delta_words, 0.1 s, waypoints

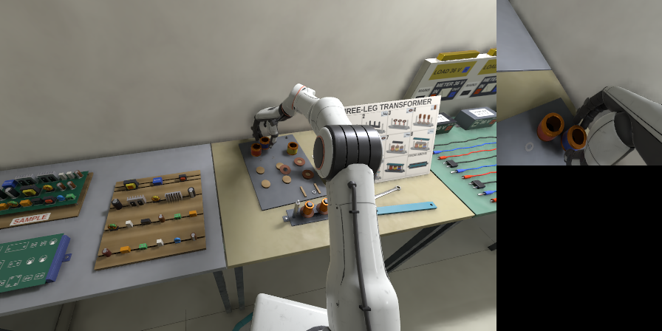R 76 663 780, 0 100 0, -66 0 75, 52, tips 22 30 177, 34 103 178, 9 104 178, -14 57 94, -31 55 84. Base. Camera 711, 0 73 68, 100 0 0

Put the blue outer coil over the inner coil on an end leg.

R right 0 close 7t500507500i500494500m500494500r500500500l501500500 B500500500
